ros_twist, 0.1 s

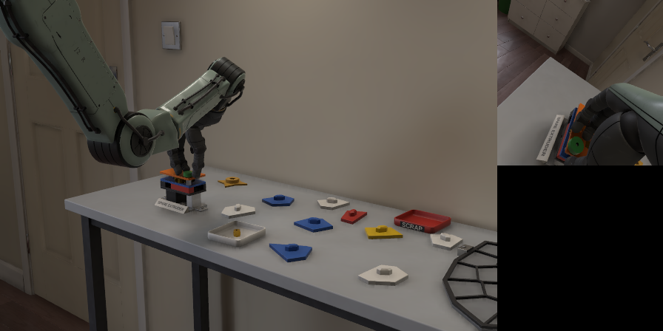R 622 228 104, 0 1 -100, 9 100 1, 36, tips 19 30 148, 31 85 150, 8 85 149, -13 48 74. Camera -401 -961 499, 70 68 -24, 69 -72 -1

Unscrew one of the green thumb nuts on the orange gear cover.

twist: {linear: {x: 0.000, y: 0.000, z: 0.000}, angular: {x: 0.00, y: 0.00, z: 0.00}}
gripper: {position: 0.036}
thumb: {thumb_x: 0.000, thumb_y: 0.000, thumb_z: 0.000}
index: {index_x: 0.000, index_y: -0.010, index_z: 0.000}
middle: {middle_x: 0.000, middle_y: 0.000, middle_z: 0.000}
ring: {ring_x: 0.000, ring_y: -0.003, ring_z: 0.019}
